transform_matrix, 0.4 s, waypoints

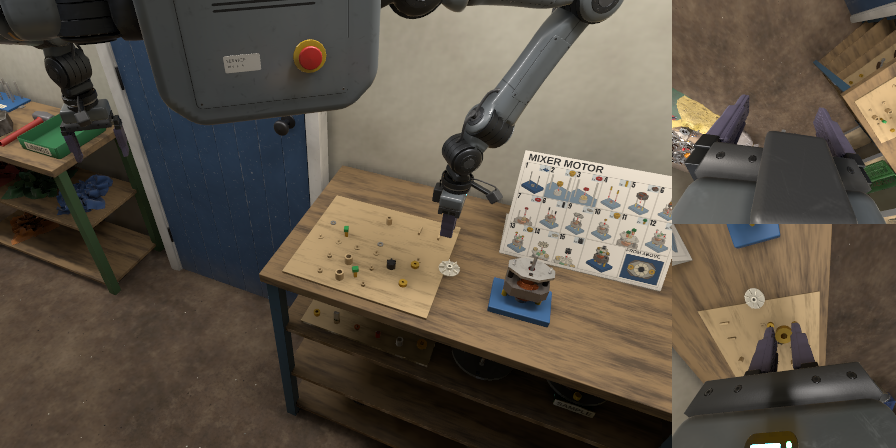R 32 -389 230, 0 0 -100, -82 58 0, 23. L 318 388 385, 0 0 -100, 0 -100 0, 94. Base. Camera -754 51 995, 74 -16 -66, -22 -98 -1
right matrix: -0.576 -0.818 0.000 0.032 -0.818 0.576 0.004 -0.389 -0.003 0.002 -1.000 0.230; gripper: 0.023
left matrix: 1.000 -0.001 0.000 0.318 -0.001 -1.000 -0.001 0.388 0.000 0.001 -1.000 0.385; gripper: 0.094
base: 0.000 0.000 0.000

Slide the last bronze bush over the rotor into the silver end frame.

right matrix: -0.568 -0.823 -0.001 -0.034 -0.823 0.568 0.003 -0.531 -0.002 0.003 -1.000 0.243; gripper: 0.014
left matrix: 1.000 -0.001 0.000 0.318 -0.001 -1.000 0.000 0.388 0.000 0.000 -1.000 0.385
